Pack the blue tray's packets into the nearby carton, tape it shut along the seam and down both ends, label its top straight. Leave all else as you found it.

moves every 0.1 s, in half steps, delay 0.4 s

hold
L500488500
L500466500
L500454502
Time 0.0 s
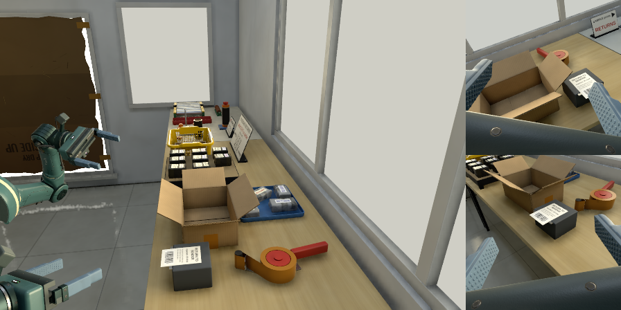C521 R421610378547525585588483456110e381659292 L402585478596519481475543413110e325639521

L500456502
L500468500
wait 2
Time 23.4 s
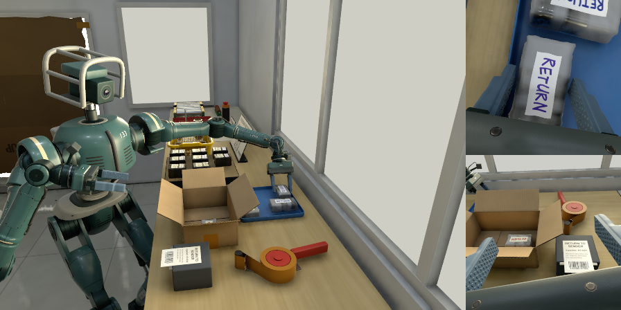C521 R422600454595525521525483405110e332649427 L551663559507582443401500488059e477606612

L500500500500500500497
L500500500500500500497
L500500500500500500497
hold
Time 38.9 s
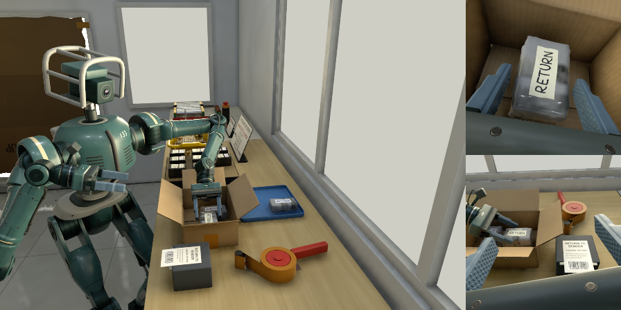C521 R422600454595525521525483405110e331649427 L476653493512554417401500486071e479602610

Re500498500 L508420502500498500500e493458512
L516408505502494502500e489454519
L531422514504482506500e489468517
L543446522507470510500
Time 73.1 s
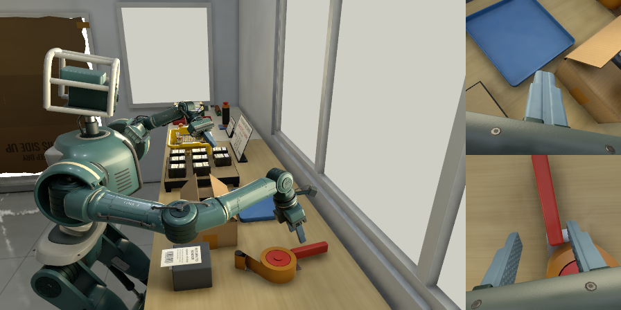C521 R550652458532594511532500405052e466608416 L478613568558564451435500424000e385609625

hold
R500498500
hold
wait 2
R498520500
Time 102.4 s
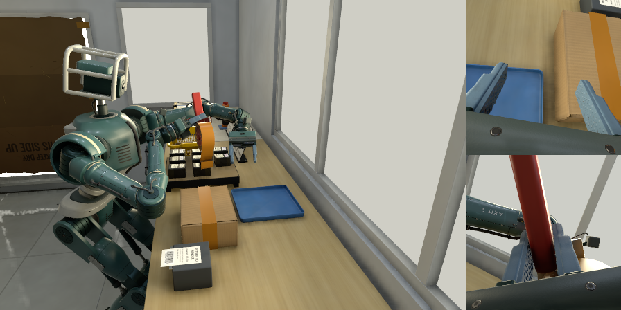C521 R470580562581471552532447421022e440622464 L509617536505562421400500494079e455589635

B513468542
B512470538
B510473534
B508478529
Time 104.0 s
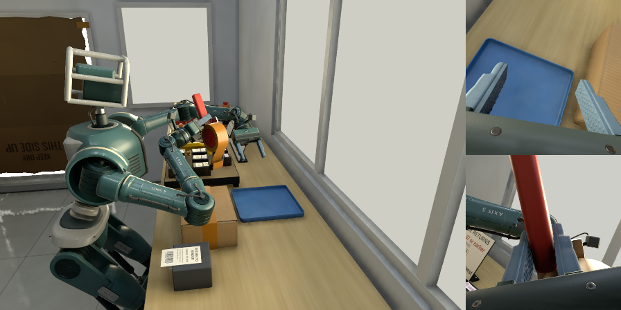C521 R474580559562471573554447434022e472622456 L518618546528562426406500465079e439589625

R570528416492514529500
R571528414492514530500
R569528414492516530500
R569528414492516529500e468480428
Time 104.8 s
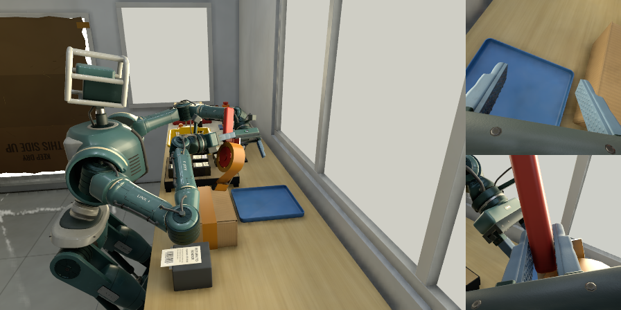C521 R501591525579507561559464428022e463616423 L518618546528562426406500465079e439589625

R565528412492516530500
R565528412490514531500
R565528412490514531500
R563530412492516530500
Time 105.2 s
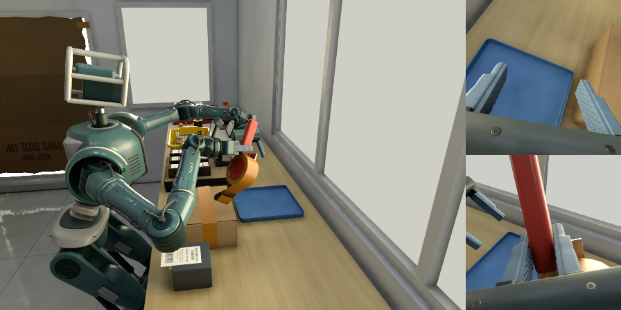C521 R516598507580530551559474423022e456611411 L518618546528562426406500465079e439589625

R561530415492516530500
R561534415492514532500
R558544419492514532500
R554558423492516530500
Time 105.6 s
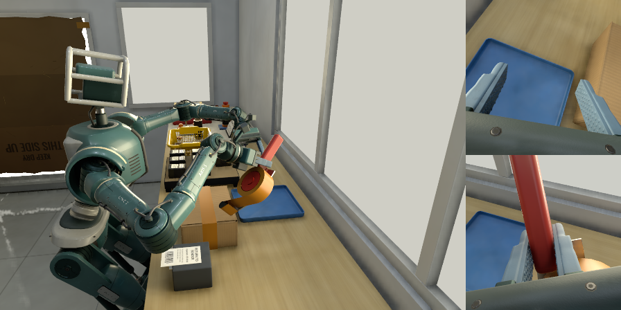C521 R530605488576551541555483418022e453608407 L518618546528562426406500465079e439589625

R546572433490516531500
R537584442490514533500
R526596457492514532500
R514604469492516530500
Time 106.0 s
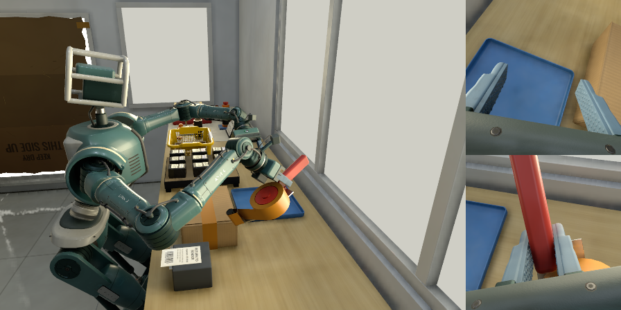C521 R543615470566569530549491413022e454606409 L518618546528562426406500465079e439589625

R507608480490516531500
R501606484490514531500
R499592488491512527500
R500576492495510520500
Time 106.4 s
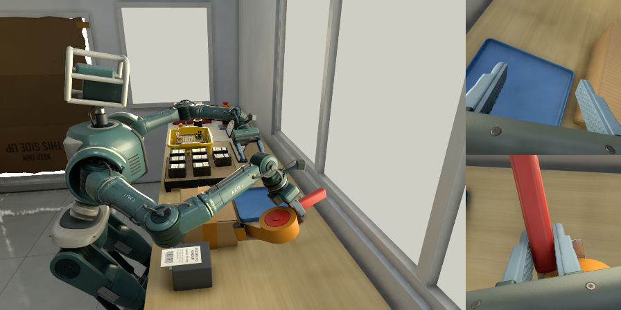C521 R549635460550584520541497409022e459609414 L518618546528562426406500465079e439589625

R500556496497504512500
R500544498
R500536498
R498536500e502504502
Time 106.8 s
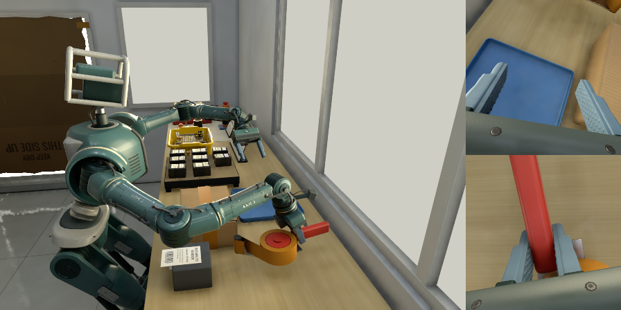C521 R550656457535593512533500405022e463614421 L518618546528562426406500465079e439589625

R498534500e500502500
R498530498e502502502
R498518498e502500502
hold
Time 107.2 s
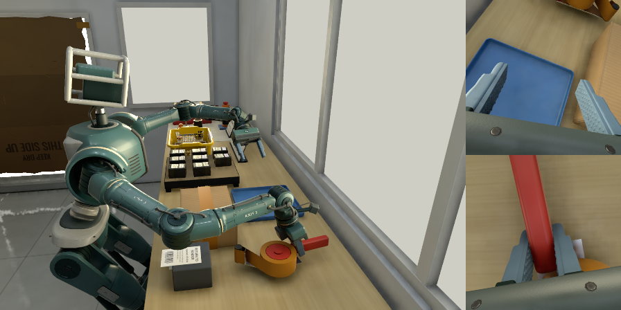C521 R550666457533594511533500406022e462617422 L518618546528562426406500465079e439589625

hold
hold
R500498500
hold
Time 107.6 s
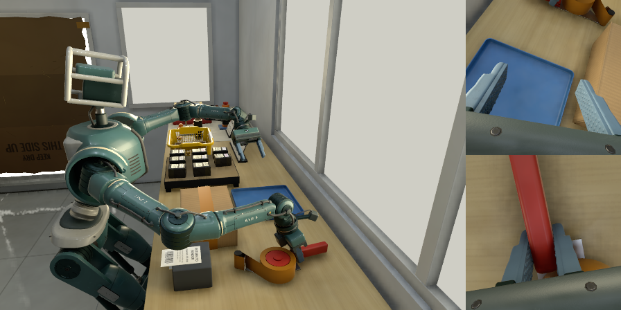C521 R550670457533594511533500405022e463617422 L518617546528562426406500465079e439589625

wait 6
R500498500498500500526
R500500500500500500500
hold
hold
hold
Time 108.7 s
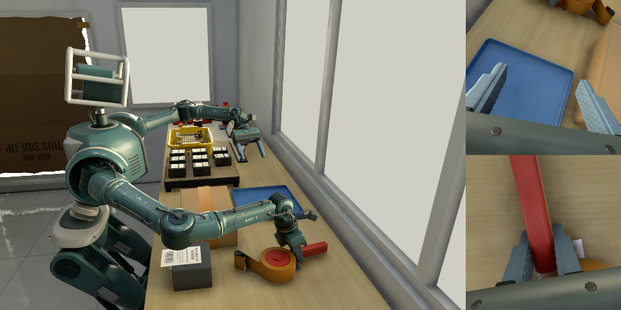C521 R550669457533594511533499405027e463617422 L518617546528562426406500465079e439589625

R500484500
R500460500
R498432500
R496408500
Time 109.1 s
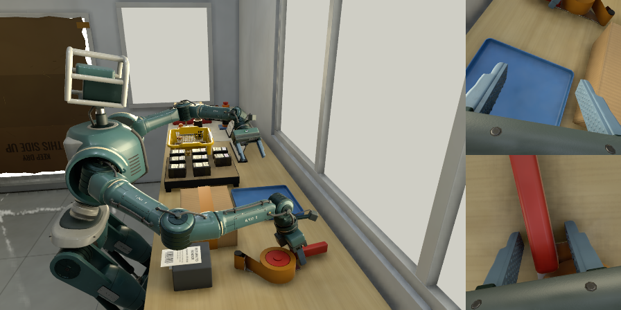C521 R550670457533594511533500405048e463617422 L518617546528562426406500465079e439589625

R488396499
R472396496
R458402492
R449406491
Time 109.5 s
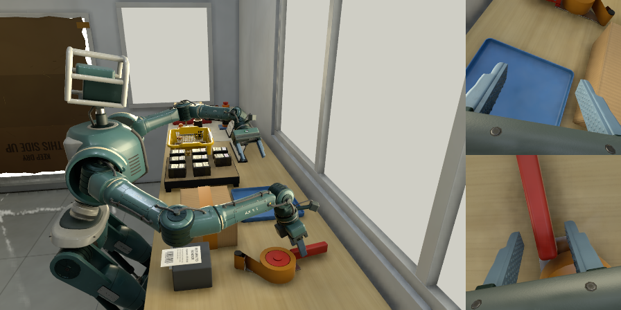C521 R550656457533594511533500405048e463612421 L518617546528562426406500465079e439589625

R452420493
R460438494e487470479
R476462495500502502500e489482489
Re500490498
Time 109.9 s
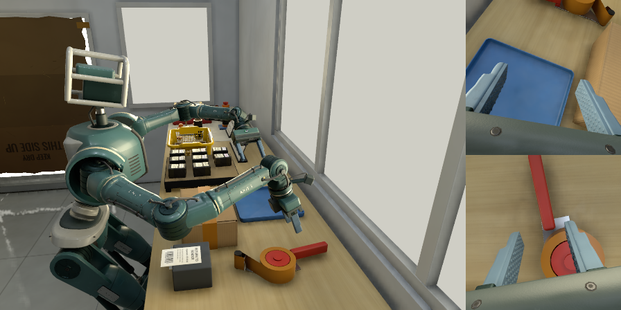C521 R541634456533594511533500406048e460605415 L518617546528562426406500465079e439589625

hold
R500502500
hold
hold
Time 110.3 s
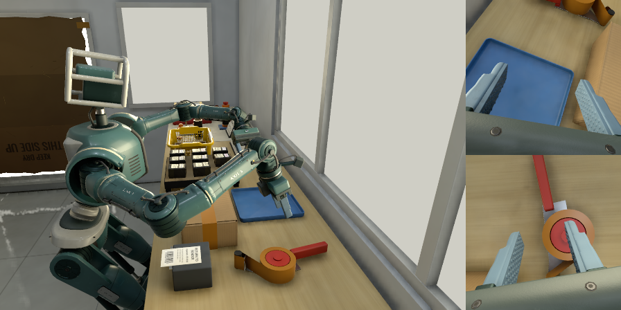C521 R536625455533594511532500405048e458601412 L518617546528562426406500465079e439589625

hold
B499501499
B495504493
B488511484
B481518473
B474525463
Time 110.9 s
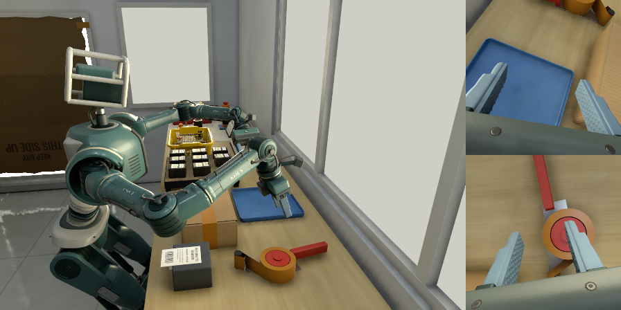C521 R535625455532594511532500405048e458601412 L518618546528562426406500465079e439589625

B469530455
B466534451
B465535449
B466534450
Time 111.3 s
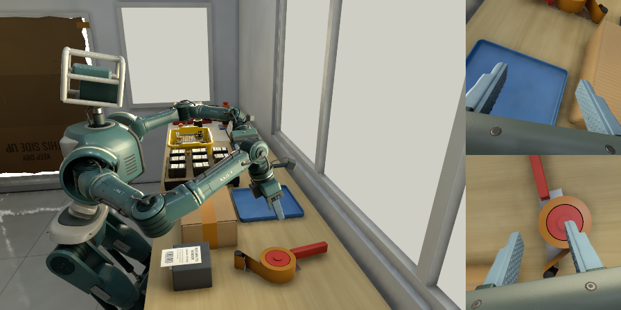C521 R525625450533594509526500404048e441601413 L513618542523562425404500470079e438589626

B468532453
B472528458
B477522466
B484515476
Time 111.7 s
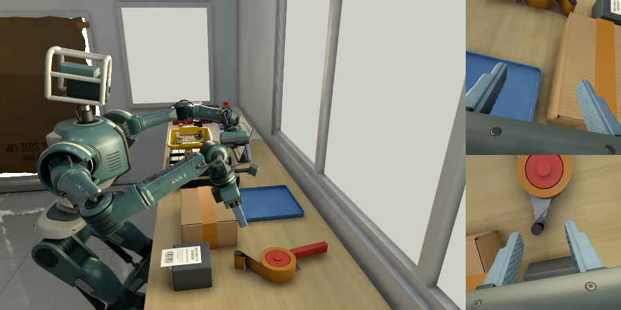C521 R497625441534594504512500401048e408601417 L498617535512562422401500485079e437589629

B491508487
hold
hold
hold
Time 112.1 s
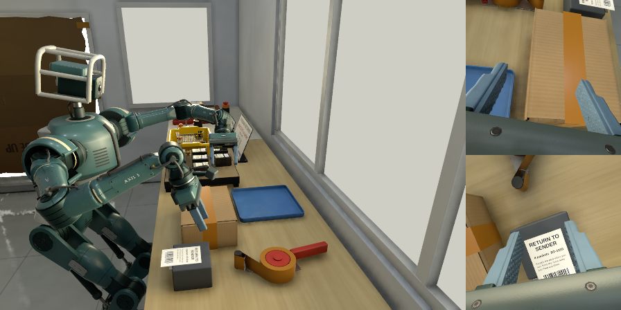C521 R474625437534594500500500400048e386601423 L487617530503562421400500497079e437589630

hold
hold
hold
R490506497510502499488
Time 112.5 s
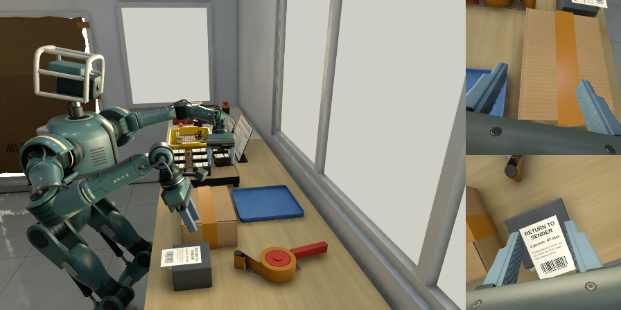C521 R472625437534594499499500400048e385601423 L486618529502562421400500498079e437589630

R477512491522506497500
R471516488530508494500
R467516488534510494500
R467516488534510496500
R467516486534508496500
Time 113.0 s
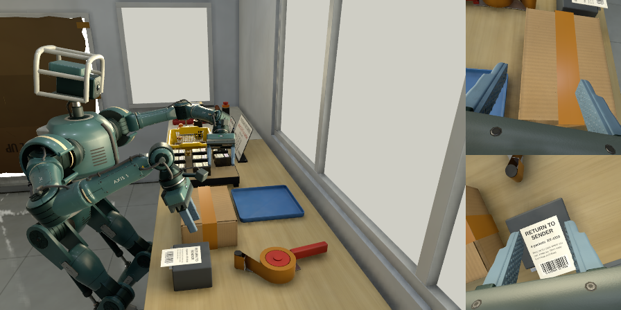C521 R470626437534594504497505400040e381602421 L486618529502562421400500498079e437589630

R467516486534508494500
R465516486534510494500
R465516486536510496500
R467516486536508496500
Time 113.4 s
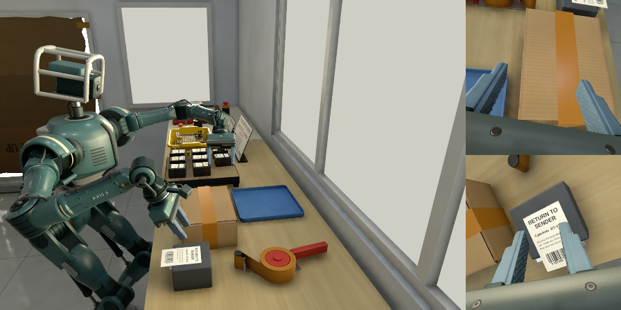C521 R463629434539589523491529405036e370606417 L486617529502562421400500498079e437589630

R467516486534508496500
R467514486534510496500
R469512486532510496500
R471512486530508494500e460504498
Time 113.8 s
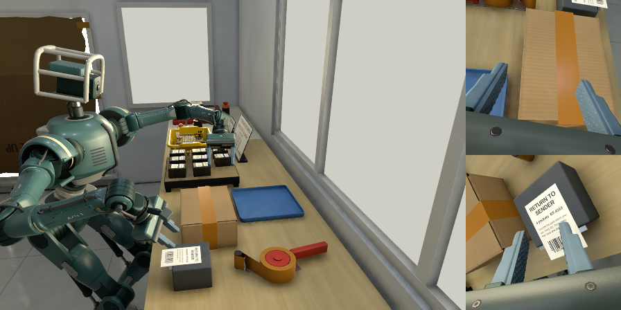C521 R456633430545579543486553417036e358608414 L486617529502562421400500498079e437589630

R475510489526506497500e470522502
R479508489522506497500e476536505
R481508491522506497500e480542507
R477510489524506497500e480544509
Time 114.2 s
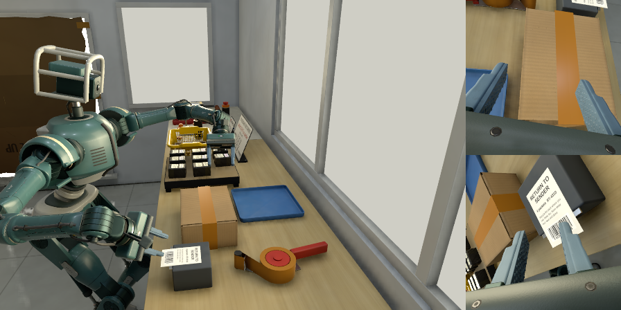C521 R449635427551565557483572433036e347608412 L486617529502562421400500498079e437589630

R473512485528506496500e477546511
R469512482532508496500e473552516
R467514482534510496500e473554517
R471520488532510496500e473552521
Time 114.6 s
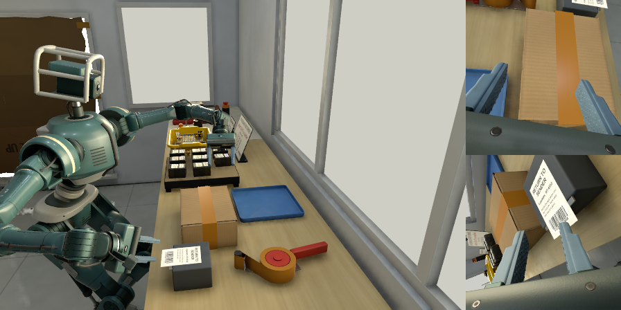C521 R444637425555552565482583448036e343617414 L486617529502562421400500498079e437589630

R482532497526508497500e485552523
R494540508516504497500e497554524
R511538519e511550523
R517530523502500500500e517540519
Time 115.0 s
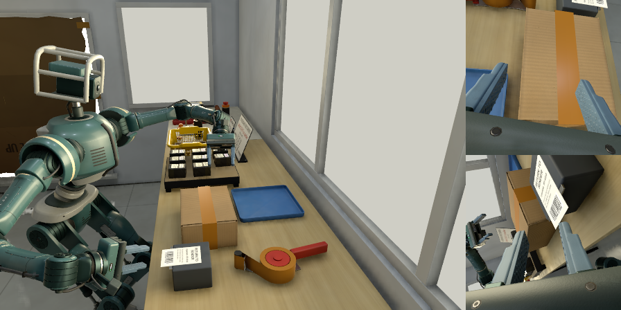C521 R438640421561534571482594470036e337628417 L486618529502562421400500498079e437589630

R513514515
hold
hold
hold
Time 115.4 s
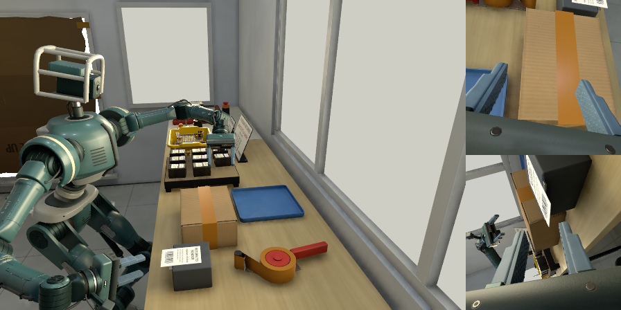C521 R438648424564526572483597480036e338638422 L486617529502562421400500498079e437589630

hold
hold
R500498498
hold
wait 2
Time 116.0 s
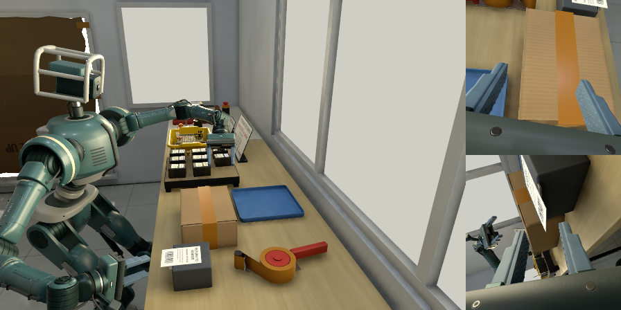C521 R438649425564526573483597481036e339639423 L486617529502562421400500498079e437589630

R517506515500498500500e518516507
R532510530500496500500e533528516
R534512534500496500500e531524514
R528510531
R523510527
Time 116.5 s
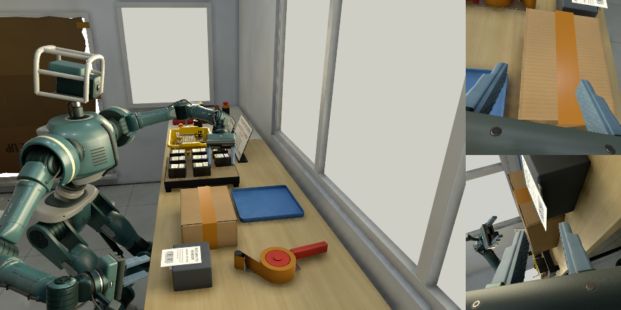C521 R439649425564526573483597480036e340640423 L486617529502562421400500498079e437589630

R521510525
R513506515
hold
hold
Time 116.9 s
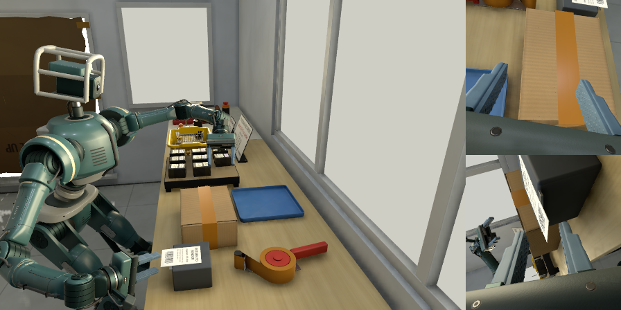C521 R446651432562526574483597480036e345644426 L486618529502562421400500498079e437589630

hold
R500500500500500500464
hold
hold
hold
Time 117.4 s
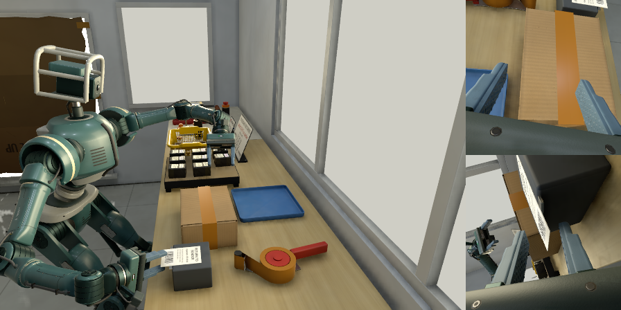C521 R448652435562526574483597480036e346645426 L486617529502562421400500498079e437589630

hold
hold
hold
hold
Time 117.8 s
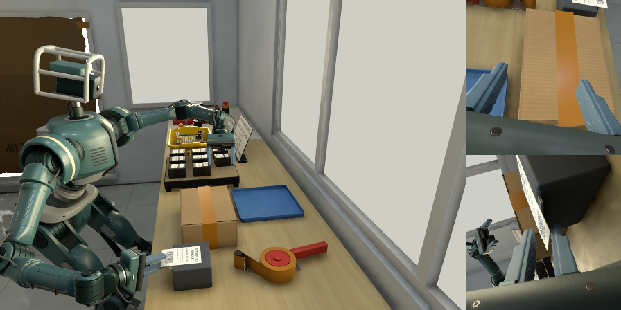C521 R448652435562526574483597480009e346645426 L486617529502562421400500498079e437589630

R496478506 L500500500500500500460
R493448512 L500500500500500500460
R490420529 L500498500500500500460
R494408540e487468481 L500500500500500500460
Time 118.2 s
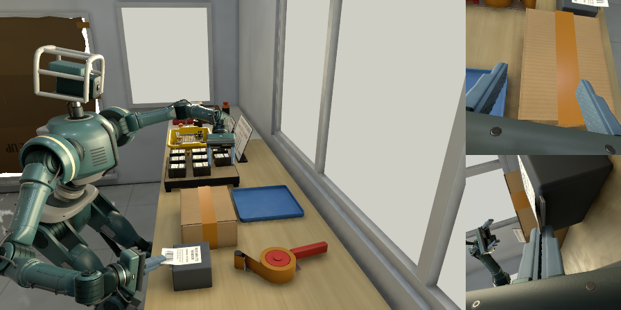C521 R448652435562525574484597481001e347645426 L486617529502562421400500498079e437589630

R505418564e495474484 L500500500500500500460
R517436583e509484489 L500500500500500500465
R523450595e520492495
R525460599e528494498 L500500500
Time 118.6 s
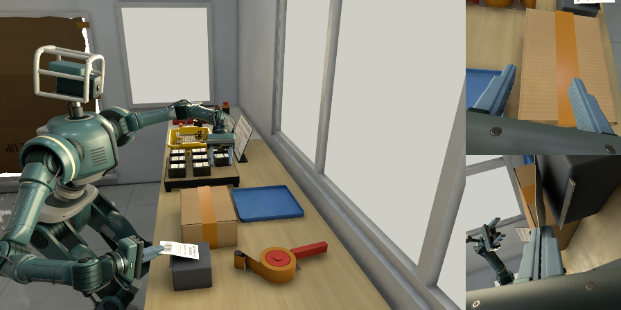C521 R447639439562526574483597480000e344640423 L486617529502562421400500498052e437589630

R528476603e534502502
R528490607e540508508
R528500609500498498500e547514513 L496500494506494502500
R528504607e551516517 L489500489512486503500
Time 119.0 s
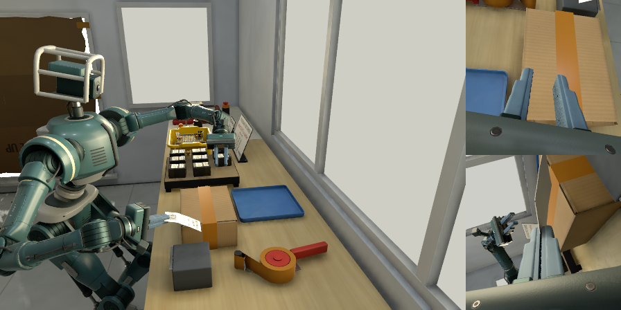C521 R450626457562526574483596480000e347638422 L486617529502562421400500498016e437589630

R528508605 L483498481516480505500
R525512597 L481498477520476507500
R518522571 L476500471520472505500
R510532542 L474500465516470499500
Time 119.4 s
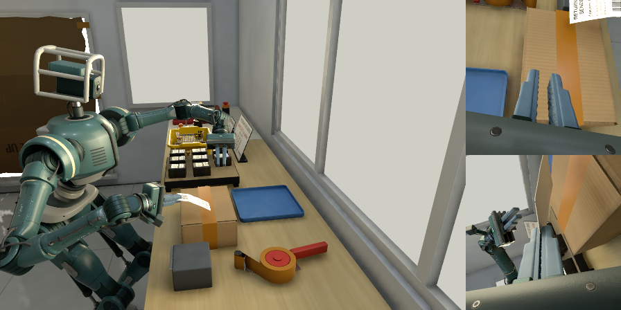C521 R456624480561526575484597480000e357640424 L485617528503564423400499495012e437586629

R503536518 L470502460508466496500
R498540502 L468508456502464494500
R498540496 L467520454494468492500e477432449
R498538496 L472528455488472493500e475438445
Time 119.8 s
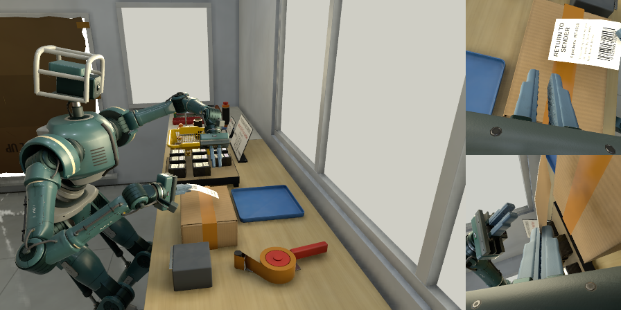C521 R461628498561526575484597480000e365644429 L480618523514575435403497476012e436574623

R498536496 L476528467486478495500e484462457
R496534496 L481522477488484497500e497488474
R498522498 L489512487492490498500e503502488
hold
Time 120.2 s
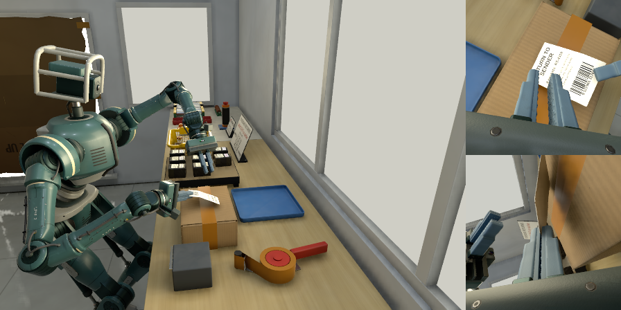C521 R460636499561526575484597480000e361647430 L473621513533573440412502453012e431560612

hold
hold
hold
hold
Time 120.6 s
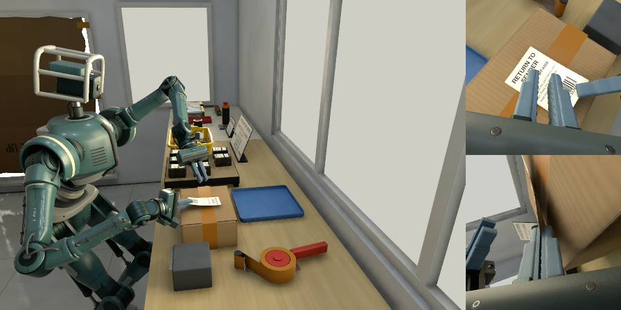C521 R460642498561526575484597480000e359649431 L470625508541568439417500444012e431558609

L502498500
hold
hold
hold
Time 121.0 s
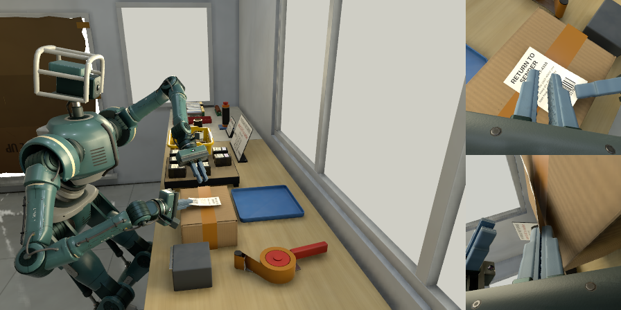C521 R460642498561526575484597480000e359649431 L470625508541568439417500444012e431558609

L502518492
L503536484
L505548480
L505548480
L503546480e515528473
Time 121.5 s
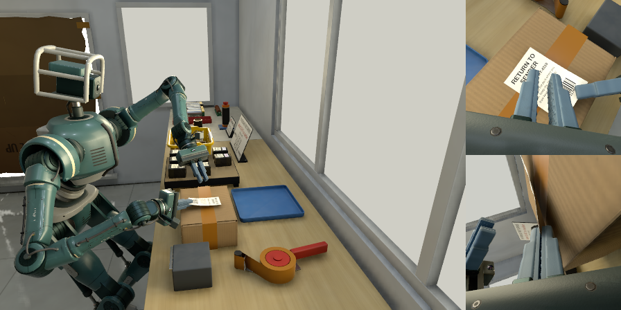C521 R460642498561526575484597480000e359649431 L470625508541568439417500444012e431559608

L503542482e513526475
L501534490
L502526498
L502522500
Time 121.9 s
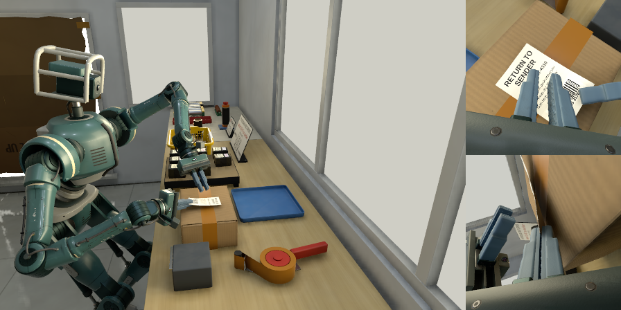C521 R460642498561526575484597480000e359649431 L471635504541568439417500444012e435566602

R500498500502500500500 L500522502
L500520502
hold
hold
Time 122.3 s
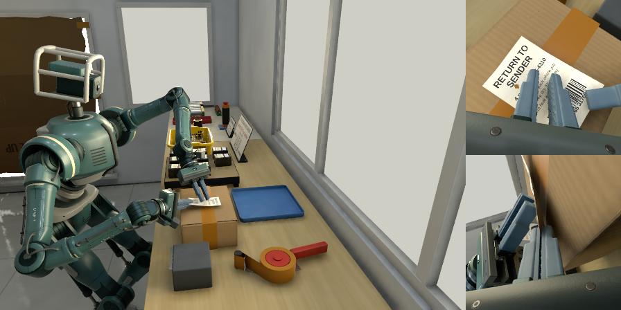C521 R460643498561527574483596479000e359649431 L472642502541568439417500444012e437570601

R500500500500500500500
hold
hold
hold
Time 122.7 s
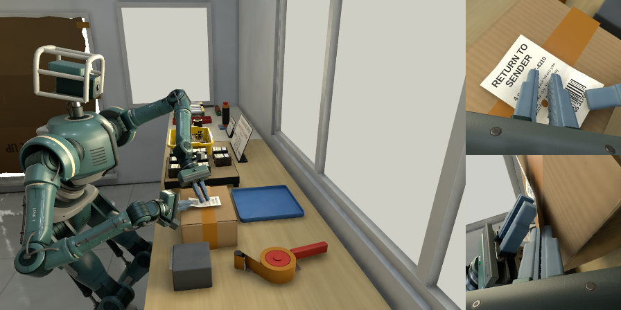C521 R460643498561527574482596480000e359649431 L472642502541567438417499444012e438571602

R502500500500500500500
hold
hold
hold
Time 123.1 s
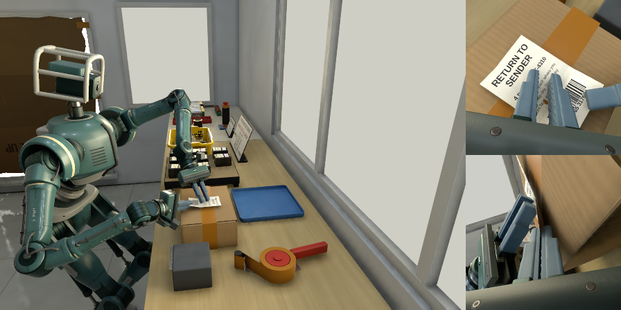C521 R460643498561528574482596479000e359649431 L472642502541567438417499444012e438572602

R502500500500500500512 L500518502
hold
L502514502
R500510498
R498506496500500500500
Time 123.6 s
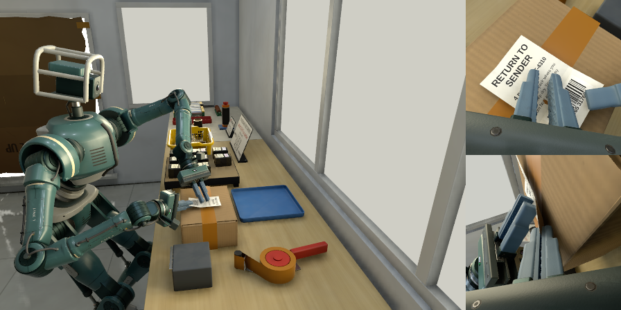C521 R460643498561528574481596480001e360649431 L472642502541567438417499444012e438572601

R491492488500498498500
R481478479500498498500
R470474468
R466474460
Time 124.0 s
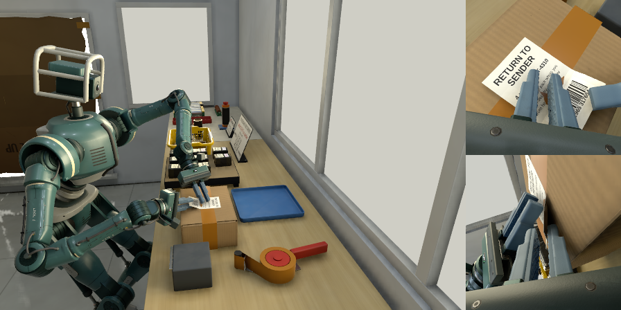C521 R460642498561527574482596480012e359649431 L472643502541567438417500444012e438572601

R466458458
R468440460
R468424464
R472418467
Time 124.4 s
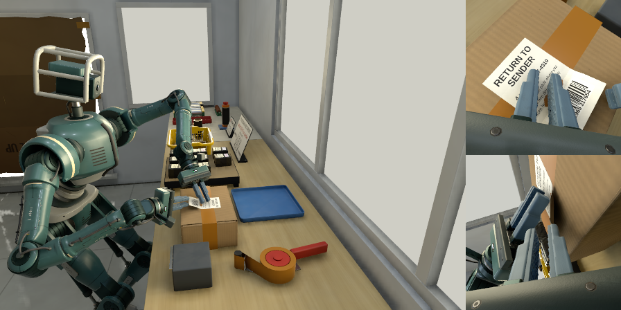C521 R455638493561526575484597480012e353645427 L472643502541567438417500444012e438572601

R479432475
R485452483e493472486
R493476490e495480490
R500492496e498492496
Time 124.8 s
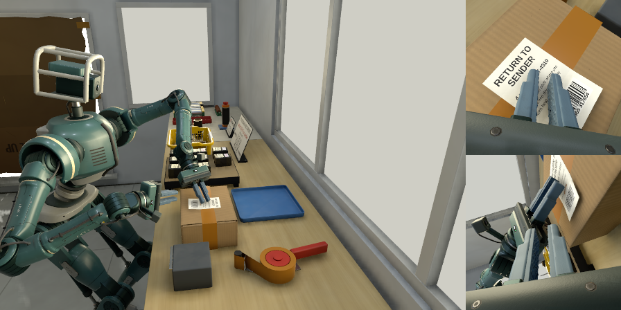C521 R448623485561526575484597480012e348636421 L472643502541567438417500444012e438572601

Re500500500
hold
hold
hold
